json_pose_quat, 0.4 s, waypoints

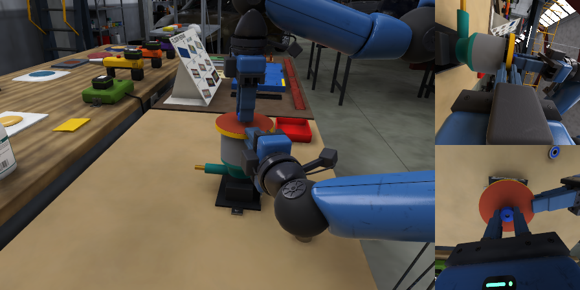R 512 -55 194, 1 0 -100, -49 87 0, 27. L 476 -2 168, 56 -83 0, 0 0 100, 10. Base. Camera 336 523 416, 34 -83 -44, -92 -38 1
{"right": {"position": [0.512, -0.055, 0.194], "rotation": [0.003, -0.251, 0.968, 0.000], "gripper": 0.027}, "left": {"position": [0.476, -0.002, 0.168], "rotation": [0.677, 0.676, 0.206, 0.205], "gripper": 0.010}, "base": [0.000, 0.000, 0.000]}

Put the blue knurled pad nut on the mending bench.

{"right": {"position": [0.511, -0.056, 0.194], "rotation": [0.003, -0.640, 0.769, 0.001], "gripper": 0.000}, "left": {"rotation": [0.677, 0.676, 0.206, 0.206], "gripper": 0.000}}
